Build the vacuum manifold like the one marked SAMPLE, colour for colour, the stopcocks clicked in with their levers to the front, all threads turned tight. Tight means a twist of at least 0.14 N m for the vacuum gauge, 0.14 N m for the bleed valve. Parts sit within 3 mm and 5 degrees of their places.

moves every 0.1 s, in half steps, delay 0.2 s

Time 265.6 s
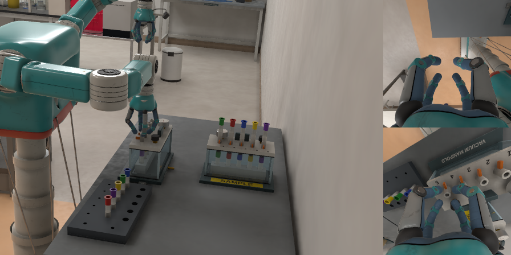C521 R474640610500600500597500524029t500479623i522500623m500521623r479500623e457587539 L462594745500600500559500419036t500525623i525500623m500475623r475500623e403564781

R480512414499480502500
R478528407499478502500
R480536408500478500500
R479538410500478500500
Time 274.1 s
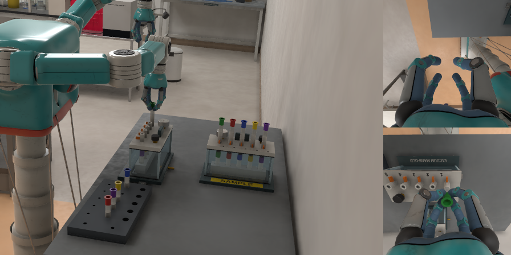C521 R479633646496600502580502560008t500488623i512500622m500509622r491500622e462583575 L462594745500600500559500419036t500525623i525500623m500475623r475500623e403563781

R496494498
hold
R498494499
hold
hold
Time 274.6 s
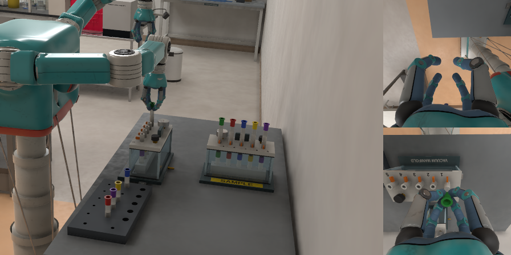C521 R479633646496600501580503560008t500487623i512500623m500509622r491500622e462583575 L462594745500600500559500419036t500525623i525500623m500475623r475500623e403563781

Rt500511494i484500491m500484491r515500491
Rt500501500i499500500m500499500r501500500
Rt500499500i501500500m500501500r499500500
Rt500498499i502500499m500502499r498500499
Rt500497499i503500499m500503499r497500499
Rt500493500i507500500m500509500r491500500
Rt500493500i507500500m500510500
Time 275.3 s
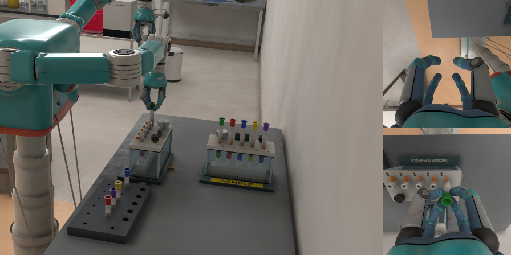C521 R479633646496600501580503560014t500485623i515500623m500512623r488500622e462582575 L462594745500600500559500419036t500525623i525500623m500475623r475500623e403563781

Rt500496501r493500501
Rt500499500
hold
R497488501m500501501
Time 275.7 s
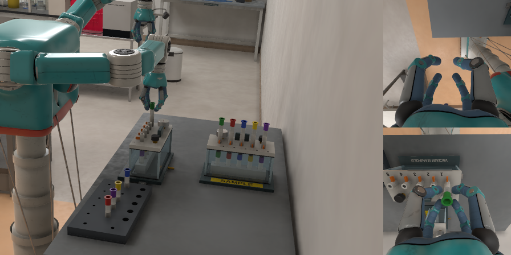C521 R479632646496600501580503560029t500478623i521500623m500521622r480500623e462582575 L462594745500600500559500419036t500525623i525500623m500475623r475500623e403563781

R497468501r499500500
R498446495500502500500
R498430486499508502500
R491440461499520502500
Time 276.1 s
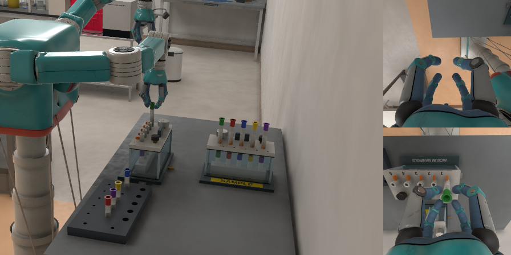C521 R479628646496600501580503560030t500479623i522500623m500522623r479500623e462581576 L462594745500600500559500419036t500525623i525500623m500475623r475500623e403563781

R484472429500532500500
R480502403500538500500
R479522396497540501500
R478528398497542501500
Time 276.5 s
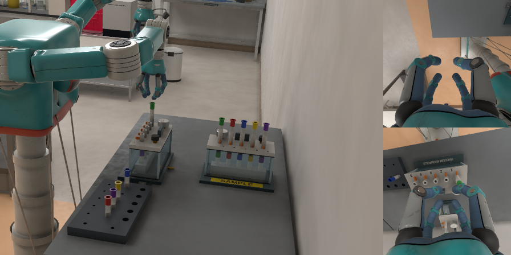C521 R477619635496600502589503546030t500479623i522500623m500522623r479500623e462575567 L462594745500600500559500419036t500525623i525500623m500475623r475500623e403563781

R479530401498542499500
R480530399500542500500
R479530396499542502500
R478528398497542501500
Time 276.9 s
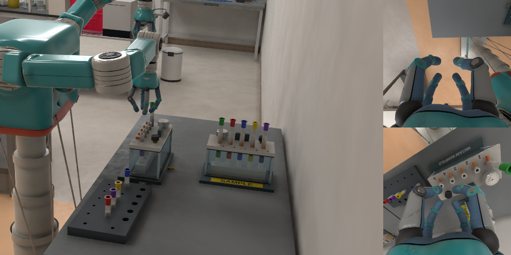C521 R473626613497600502599503516030t500479623i522500623m500522623r479500623e458578545 L462594745500600500559500419036t500525623i525500623m500475623r475500623e403563781

R479528401498540499500
R480530399498540499500
R480530399498542499500
R480528399498542499500
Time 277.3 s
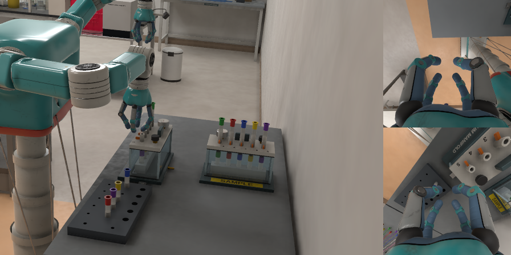C521 R469633591497600502599503485030t500479623i522500623m500522623r479500623e448581524 L462594745500600500559500419036t500525623i525500623m500475623r475500623e403563781

R480528399498540499500
R478528398497540501500e418490439
R478530398498542499500e417486450
R480530399498542499500
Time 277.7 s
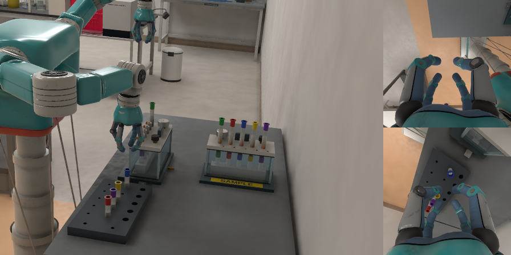C521 R465639569498600502590502456030t500479623i522500623m500522623r479500623e432583507 L462594745500600500559500419036t500525623i525500623m500475623r475500623e403563781

R480530399498542499500
R480528403498540499500
R481528410498536499500
R486528430498528499500
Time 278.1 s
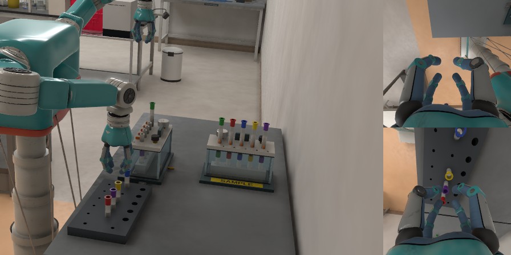C521 R462646547499600501572501430030t500479623i522500623m500522623r479500623e414580497 L462594745500600500559500419036t500525623i525500623m500475623r475500623e403563781

R491524456498516499500
R495516478
R498506490500502500500
hold
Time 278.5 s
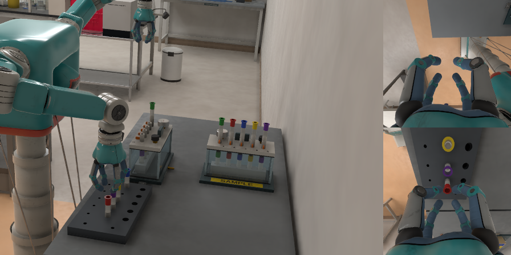C521 R459652534500600500558501419030t500479623i522500623m500522623r479500623e403578494 L462594745500600500559500419036t500525623i525500623m500475623r475500623e403563781

R499498502
hold
hold
hold
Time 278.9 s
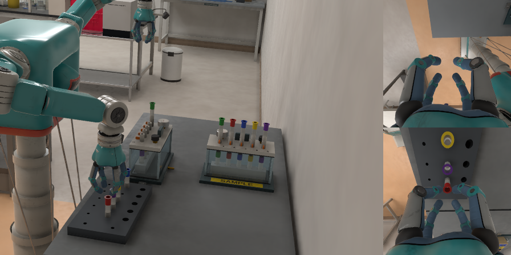C521 R459653534499600500558501419030t500479623i522500623m500522623r479500623e402578494 L462594745500600500559500419036t500525623i525500623m500475623r475500623e403563781

R499512502
R498526504499500497500
R499538502
R499540502
R500532500
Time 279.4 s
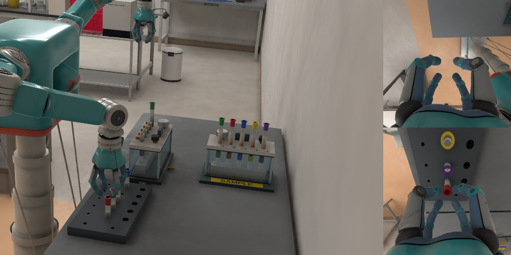C521 R459656534500600500558500419030t500479623i522500623m500522623r479500623e403579493 L462594745500600500559500419036t500525623i525500623m500475623r475500623e403563781

R499520502
R498508499
R498500499
hold
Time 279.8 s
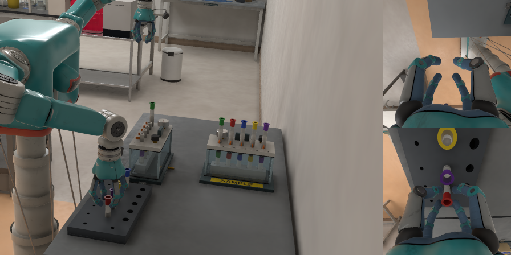C521 R459663535501600500558500419030t500479623i522500623m500522623r479500623e405583494 L462594745500600500559500419036t500525623i525500623m500475623r475500623e403563781

hold
Rt500505500i496500500m500494499r504500500
Rm500494499
Ri496500500m500495500r504500500
Rt500505500i496500500m500496500r505500500
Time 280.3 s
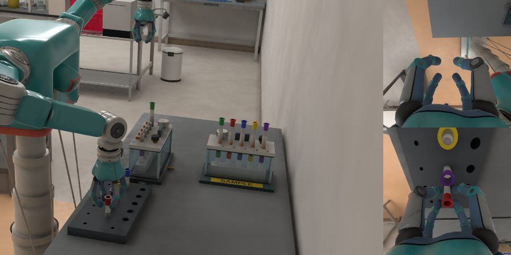C521 R459664534501600500558500418026t500481623i521500623m500520623r480500623e405583494 L462594745500600500559500419036t500525623i525500623m500475623r475500623e403563781

Rt500505500i496500500m500496500
Ri496500500m500495500r505500500
Rt500505500i496500500m500495500r505500500
Rt500505500i495500500m500495500r505500500
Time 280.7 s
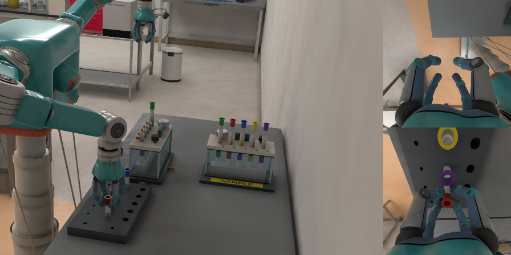C521 R459664534501600500558500419015t500487623i516500623m500515623r485500623e405583494 L462594745500600500559500419036t500525623i525500623m500475623r475500623e403563781

Rt500499500m500500499r501500500
Rt500499499i495500500m500500499r500500499
Rt500506497i495500497m500492496r508500496
Rt500515492i483500489m500479489r520500489
Rt500519490i478500485m500474485r525500485
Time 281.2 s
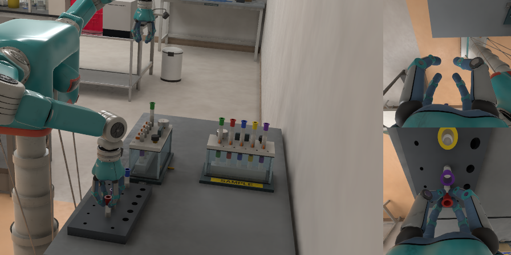C521 R459663534501600500558500419014t500487624i512500624m500514624r486500624e405583494 L462594745500600500559500419036t500525623i525500623m500475623r475500623e403563781

Rt500517490i479500486
R500486500i480500487
R499468502t500516491r524500485
R499442502m500475484
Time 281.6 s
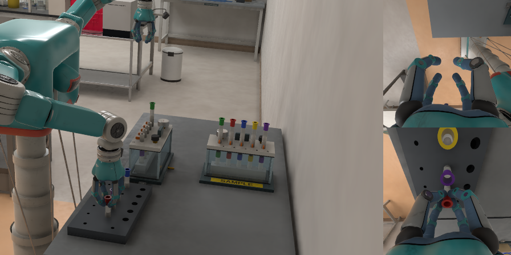C521 R459664534501600500558500418009t500490623i510500622m500513623r488500623e405583494 L462594745500600500559500419036t500525623i525500623m500475623r475500623e403563781

R500420504
R504412521500490500500
R507416547500472500500e520478509
R514432572500458500500e549490518
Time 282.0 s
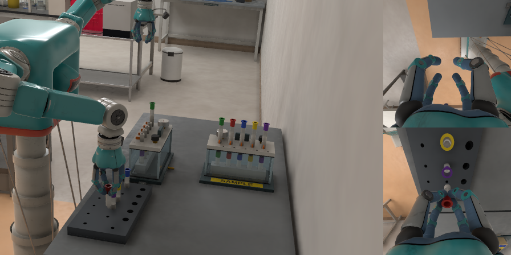C521 R459653535501600500558500418009t500490623i510500622m500512623r488500623e403578494 L462594745500600500559500419036t500525623i525500623m500475623r475500623e403563781

R517452589499454502500t500516490i481500488
R517468598499454502500
R519472603500454500500
R519474603500454500500
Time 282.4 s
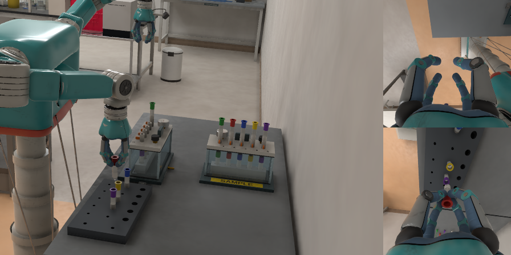C521 R462639549500600500577499437009t500490623i510500622m500512623r488500623e411576497 L462594745500600500559500419036t500525623i525500623m500475623r475500623e403563781

R518474600502456501500
R518474600502456501500
R518474600501454498500e580498571
R518474602501454498500i482501489r524501485
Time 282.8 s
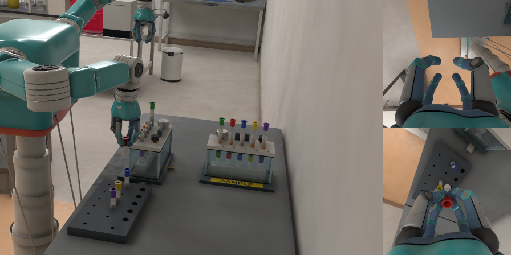C521 R466633570500600500594500466009t500490623i510500622m500512623r488500623e431579507 L462594745500600500559500419036t500525623i525500623m500475623r475500623e403563781

R518474602500454500500
R518476600500454500500
R518474600500454500500
R518474602500456500500
